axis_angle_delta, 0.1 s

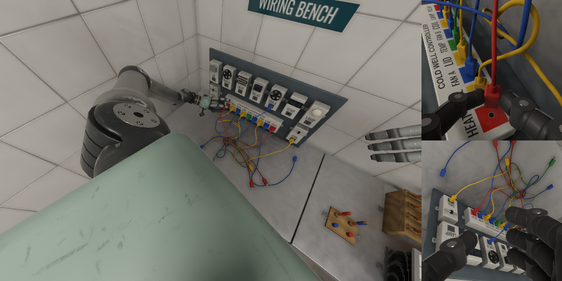R 503 -73 1298, 5 44 -89, -87 46 18, 27, tips 0 -23 145, 23 21 146, 0 21 146, -23 21 146. L 559 499 941, 65 -66 -38, -7 45 -89, 10, tips 0 15 144, 23 -76 146, 0 -12 146, -23 -77 146. Base. Camera 100 56 1572, 35 41 -84, 77 -64 0

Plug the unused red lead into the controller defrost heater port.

right position: 0.0 0.0 0.0; gripper: 2.7; thumb: 0.0 0.0 0.0; index: 0.0 0.0 0.0; middle: 0.0 0.0 0.0; ring: 0.0 0.0 0.0
left position: 0.5 0.1 0.0; gripper: 0.0; thumb: 0.0 -1.5 -0.7; index: 0.0 -0.1 0.0; middle: 0.0 2.5 -1.3; ring: 0.0 0.0 0.0
base: 0.0 0.0 0.0
